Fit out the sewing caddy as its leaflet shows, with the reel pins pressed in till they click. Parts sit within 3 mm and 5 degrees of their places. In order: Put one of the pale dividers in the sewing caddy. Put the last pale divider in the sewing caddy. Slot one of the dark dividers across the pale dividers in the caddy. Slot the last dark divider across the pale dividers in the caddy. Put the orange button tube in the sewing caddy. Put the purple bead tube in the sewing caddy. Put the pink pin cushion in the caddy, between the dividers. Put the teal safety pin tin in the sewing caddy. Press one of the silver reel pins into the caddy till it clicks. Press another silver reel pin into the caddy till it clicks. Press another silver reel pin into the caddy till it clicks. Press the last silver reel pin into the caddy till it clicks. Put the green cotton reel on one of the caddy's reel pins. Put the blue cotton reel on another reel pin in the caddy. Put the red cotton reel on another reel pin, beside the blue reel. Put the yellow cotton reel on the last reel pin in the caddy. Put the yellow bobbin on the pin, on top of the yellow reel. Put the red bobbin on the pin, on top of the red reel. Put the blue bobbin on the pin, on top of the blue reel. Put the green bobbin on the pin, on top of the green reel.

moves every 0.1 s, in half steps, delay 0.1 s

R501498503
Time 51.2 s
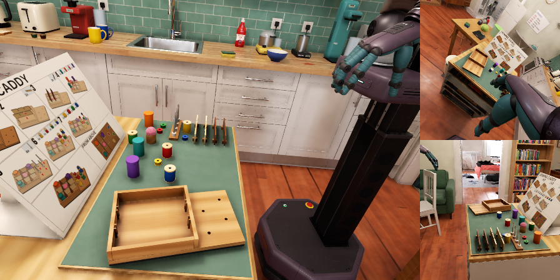C531 R587538374500600500401500490096t515488623i521606624m504606625r487607622l472604602e642431444

B503503500
B509509500
B518519500
B528528500
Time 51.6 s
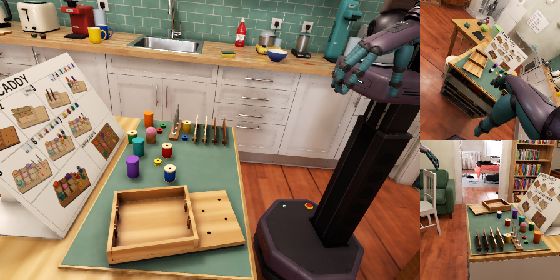C531 R585537372500600500401500490096t515488623i521606624m504606625r487607622l472604602e641431442

B536536500
B541541500
B545545500
B546546500
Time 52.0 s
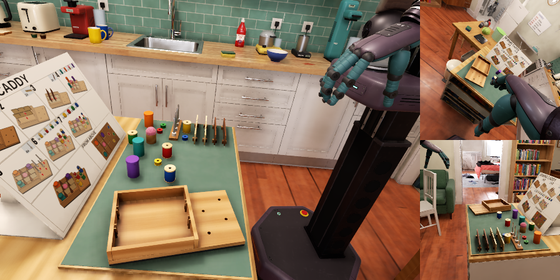C531 R571538355500600500401500490096t515488623i521606624m504606625r487607622l472604602e628431427

B545546500
B542543500
B538538500
B532531499
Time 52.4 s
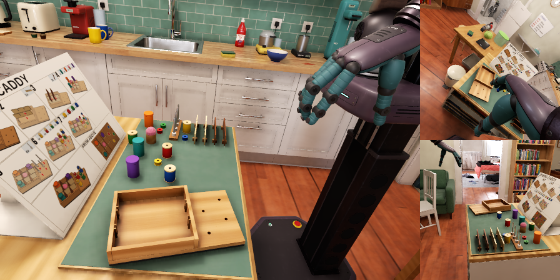C531 R554538334500600500401500490096t515488623i521606624m504606625r487607622l472604602e612431406

R503498506 B523523499
B514514500
hold
hold
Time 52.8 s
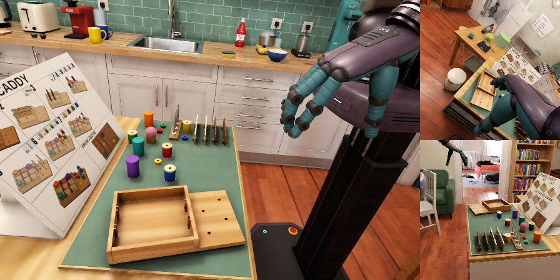C531 R546538324500600500401500490096t515488623i521606624m504606625r487607622l472604602e602431395

hold
hold
hold
hold
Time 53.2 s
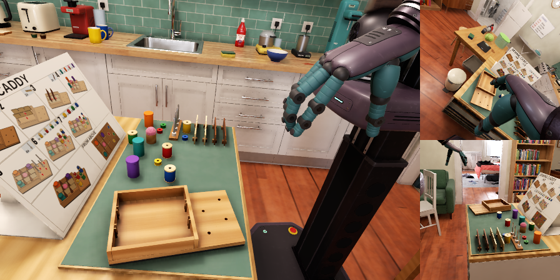C531 R547538325500600500401500490096t515488623i521606624m504606625r487607622l472604602e602431395

hold
hold
R501500503
R501508503e499510497
R501522503e499522497
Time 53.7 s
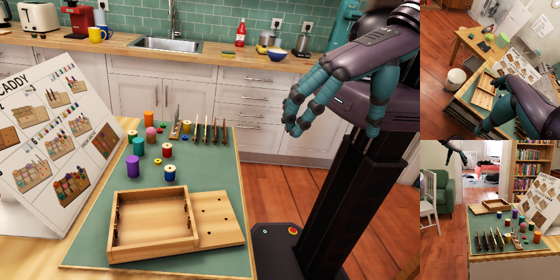C531 R547538325500600500401500490096t515488623i521606624m504606625r487607622l472604602e602431394

R501538503e499538497
R501552503e500550496
R501564503e498558490
R501564503e499558493
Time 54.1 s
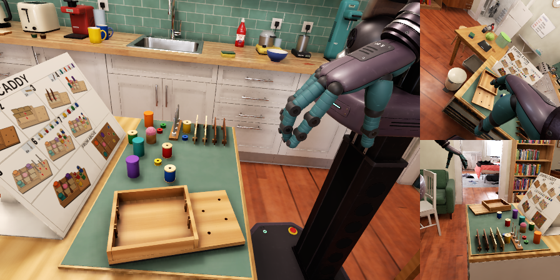C531 R547543325500600500401500490096t515488623i521606624m504606625r487607622l472604602e602436394

R502558501e500556496
R502554501e499556497
R501552503e501556498
R501554503e500556500
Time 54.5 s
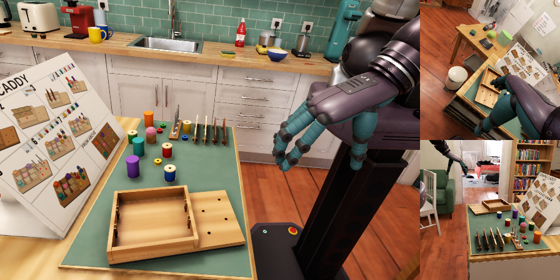C531 R547553325500600500401500490096t515488623i521606624m504606625r487607622l472604602e602445393

R501554503e500556500
R501554503e498556499
R501552503e500554500
R501552503e501554498
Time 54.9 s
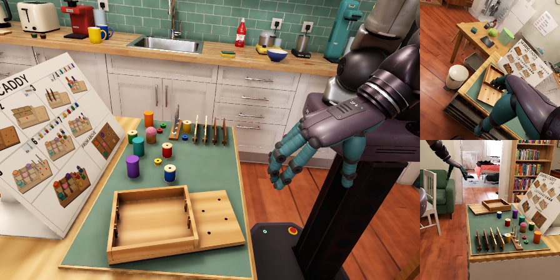C531 R547563325500600500401500490096t515488623i521606624m504606625r487607622l472604602e602454393

R501552503e501554498
R502550501e500554500
R501542503e500554504
R501530503e501542507
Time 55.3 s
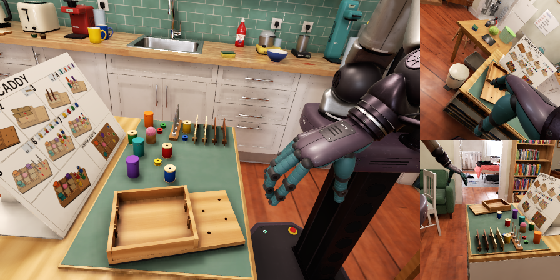C531 R547571325500600500401500490096t515488623i521606624m504606625r487607622l472604602e602463393

Re501526507
hold
hold
hold
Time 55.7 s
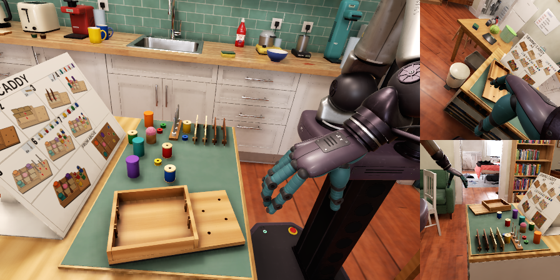C531 R547575325500600500401500490096t515488623i521606624m504606625r487607622l472604602e602468395

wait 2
R502498501e501506503
Re501512507
Re502518513
Re502524517
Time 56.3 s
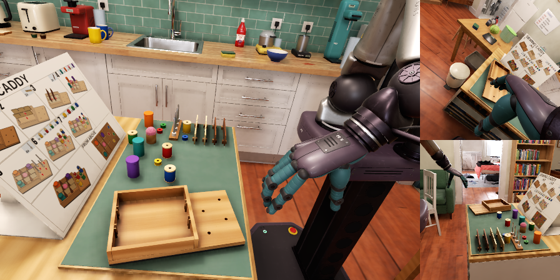C531 R547575325500600500401500490096t515488623i521606624m504606625r487607622l472604602e602469395

R499498502e502528522
Re503534524
Re504540527
R501498503e504544527
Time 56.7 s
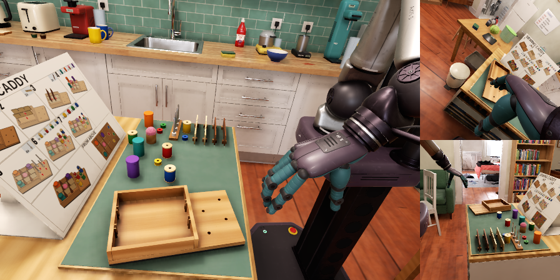C531 R547575325500600500401500490096t515488623i521606624m504606625r487607622l472604602e603473398

Re506546528
Re504548527
Re505550525
Re503552524
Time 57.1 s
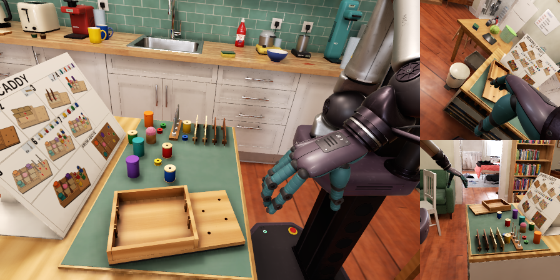C531 R547575325500600500401500490096t515488623i521606624m504606625r487607622l472604602e603481403

Re504552522
Re505552521
Re504552518
Re504552518
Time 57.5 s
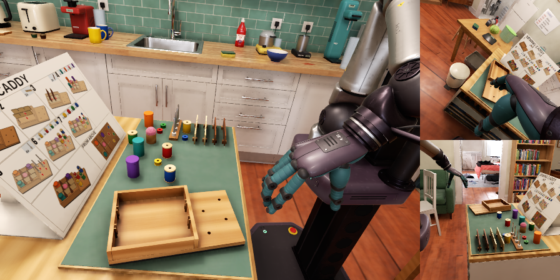C531 R547575325500600500401500490096t515488623i521606624m504606625r487607622l472604602e604489407

Re501548514
R501500503e501542512
Re501534507
Re502526505
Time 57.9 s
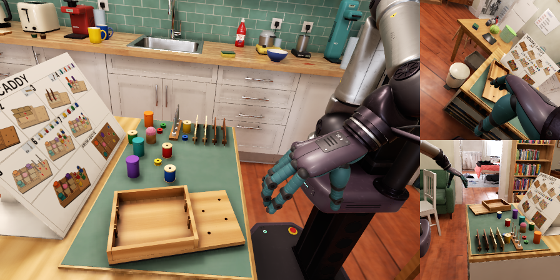C531 R547575325500600500401500490096t515488623i521606624m504606625r487607622l472604602e605497410

hold
R501502503e500512500
R499502502
hold
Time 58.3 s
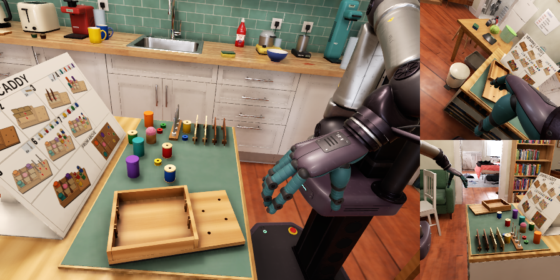C531 R547575325500600500401500490096t515488623i521606624m504606625r487607622l472604602e605500411

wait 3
Rr500499500
Ri501500500m501500500r500480501l501492504
Ri502500500m502500500r501448487l503463506
Rr502437457l507439486
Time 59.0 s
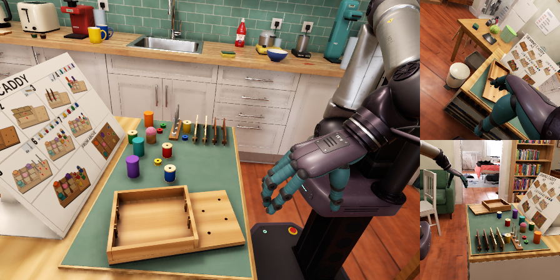C531 R547575325500600500401500490096t515488623i521606624m504606625r487602622l472603603e605501411

Ri502500500r502457447l506446461
Rr502485460l505472455
Rr501498486l501496473
Rr500500498l500500491
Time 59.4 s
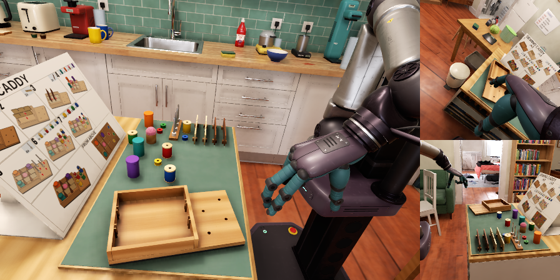C531 R547575325500600500401500490096t515488623i524605624m506606625r490540572l479538572e605501411

Rr500500498
Rr500501497l500500498
hold
Rl500500498e489500503
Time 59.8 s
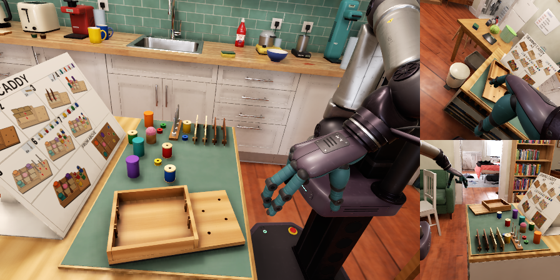C531 R547575325500600500401500490096t515488623i524605624m506606625r490540567l479539562e605501411

Rr500500499l500500498
hold
Re486502504
hold
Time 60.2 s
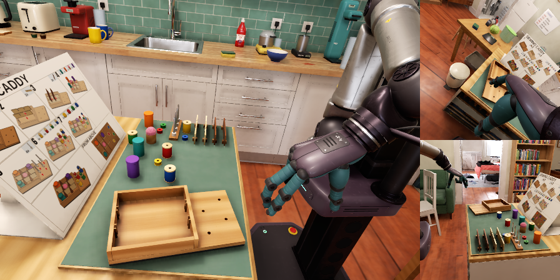C531 R547575325500600500401500490096t515488623i524605624m506606625r490540566l478539560e604501411

Re482502504
hold
Re484500505
hold
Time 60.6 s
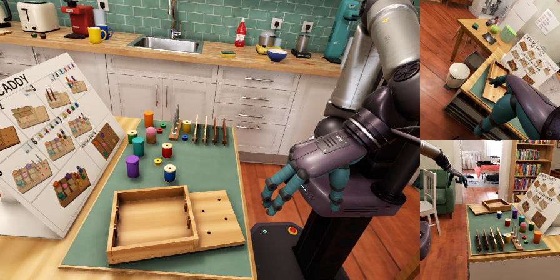C531 R547575325500600500401500490096t515488623i524605624m506606625r490540566l478539560e601501412

Re481500506
hold
R501498503e477502506
Re477502506
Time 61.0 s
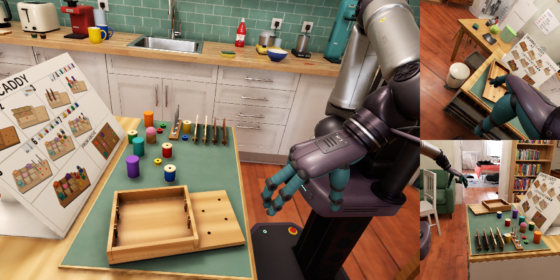C531 R547575325500600500401500490096t515488623i524605624m506606625r490540566l478539560e599501413

Re471502507
Re471504507
Re467504507
Re460506508
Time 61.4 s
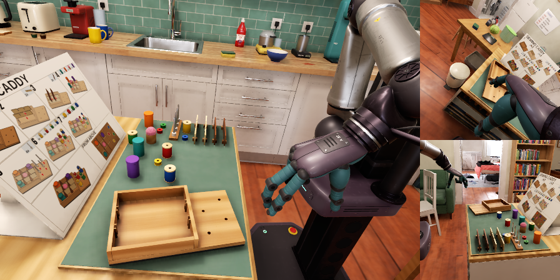C531 R547575325500600500401500490096t515488623i524605624m506606625r490540566l478539560e595501414

Re451508510
Re442512512
Re433516512
Re421522512
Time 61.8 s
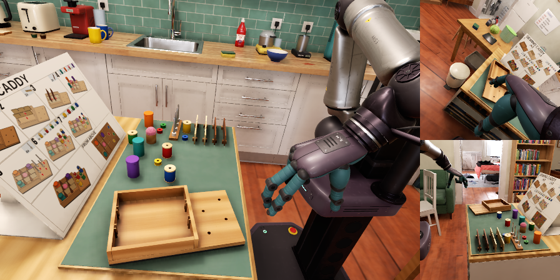C531 R547575325500600500401500490096t515488623i524605624m506606625r490540566l478539560e588503416

R497500510t500508501i500489501m500492500e425522517
R490502531t500512501i500485501m500488500e460512533
R481504558500502500500t500514501i500487500m500488500e498502551
R472506582t500512500i500489500m500488500e519498571
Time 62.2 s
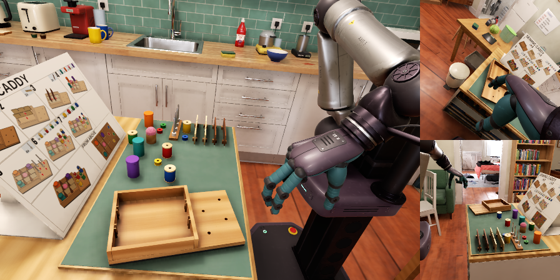C531 R546575327500600500401500490083t515497624i524593626m506597625r490540566l478539560e577506419

R465510599t500513500i500488500m500488500e510506587
R460512613500502500500t500513500i500487500m500488500e489520605
R454512625t500512500i500488500m500488500e472536621
R452510633500504500500t500511500i500488500m500488500e467550630
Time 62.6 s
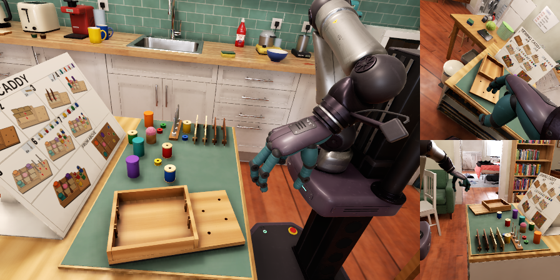C531 R540577343500600500400500491053t515512624i524578625m506583625r490540566l478539560e578506432

R451510635t500509500i500488500m501488500
R451512635500504500500t500509500i500489500m501488500
R451512635t500510500i500494500m500489500
R451514635502504501500t500509500i500496500m500494500
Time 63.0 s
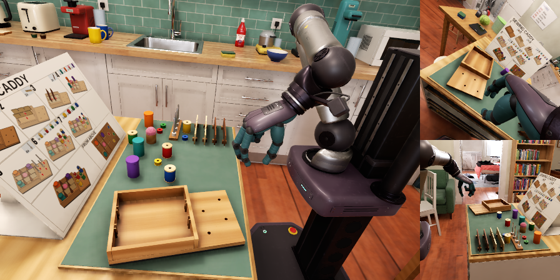C531 R531579364500600500400500493027t515524624i524564626m507568626r490540566l478539560e574515454

R451514635t500504500m500496500e521576618
R451514635502504501500t500500499e529580611
R453514636500504500500t500506498i499496499m500495498r500500499l501500498
R451512635t500502499i500499499m500499499r499500500l501500499
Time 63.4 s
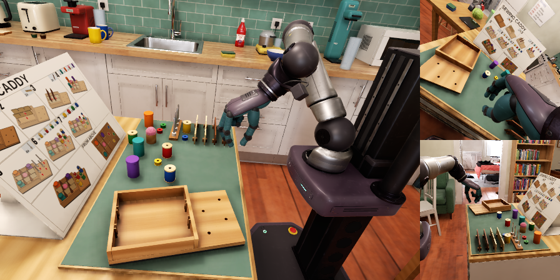C531 R523582386500600500400500494017t515530624i524562626m507562626r490540566l478539560e576527473

R451512635500504500500t501507499i499497499m500497499r500500499l500500498
R452512633t501510497i499495498m499496498r500500497l500500497e554576574
R452514633502504501500t501512497m499495498l501500497e552574564
R452514633t499495502i501504501m500503501r500500502l500500502e550574556
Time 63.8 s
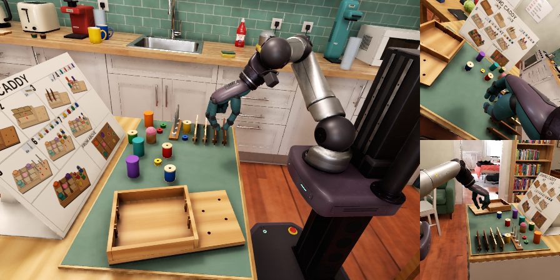C531 R515584408500600499400500496003t516539622i523557624m506558623r490540564l479539557e584540488

R451514635502504501500i501506502r500500502l500500502e550568547
R451514635r500500502e545564540
R451514635500504500500m500502501r500500501l500500501e539558532
R452512628e533552527
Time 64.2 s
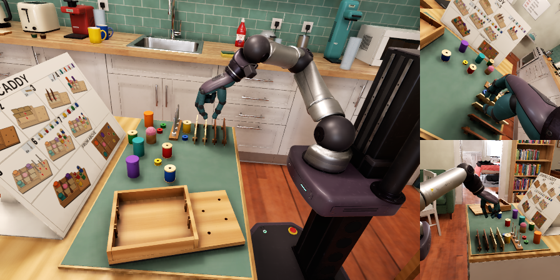C531 R507586430500600500400500498014t515532624i524561625m506561625r490540565l478539559e592552496

R456512621e525546520
R462510605502502501500e518540517
R470508586
R480506555502502501500
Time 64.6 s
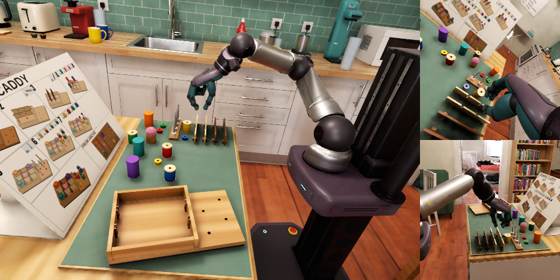C531 R499588450501600499400501499015t515532624i524562625m506562625r490540566l478539560e597560500

R489502528
hold
hold
hold
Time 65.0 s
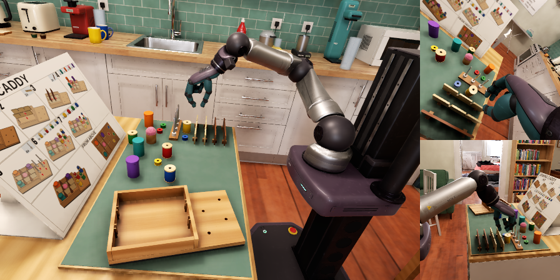C531 R497589455500600500400500500015t515532624i524562625m506562625r490540566l478539560e598563501

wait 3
R504498497
hold
hold
R501498498
R501498498
hold
hold
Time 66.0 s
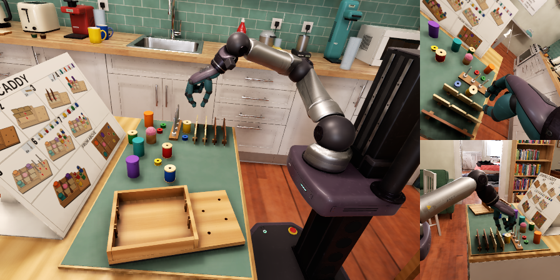C531 R497588455500600500400500500015t515532624i524562625m506562625r490540566l478539560e598562501

R501512498499502502500
R502532496500502504500
R502550496499502506500e513528509
R503560495501502507500e512536511
R502560496501502507500
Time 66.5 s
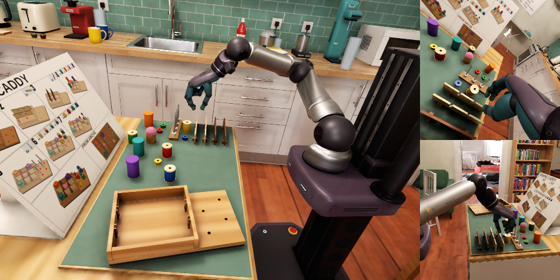C531 R497593455499600500400499501015t515532624i524562625m506562625r490540566l478539560e599564502

R504556497
R504546497500500504500
R503536499
R501524498
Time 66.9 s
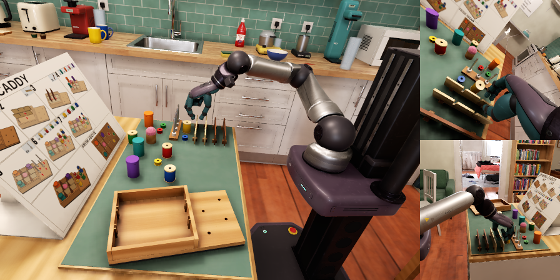C531 R497602454496600500400496501015t515532624i524562625m506562625r490540566l478539560e601569503

hold
hold
hold
hold
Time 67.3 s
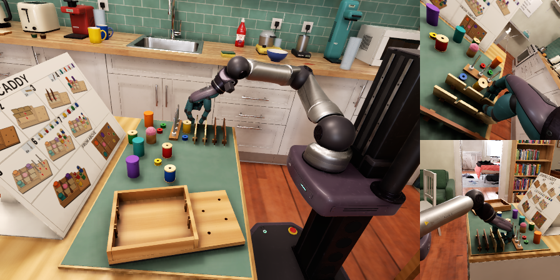C531 R497605454495600500400495501015t515532624i524562625m506562625r490540566l478539560e601571503

Rt500506500i500496500m500495500
hold
Rt500506500i500495500m500495500
Rt500505500i500495500m500495500
Rt500505500i500495500m500495500
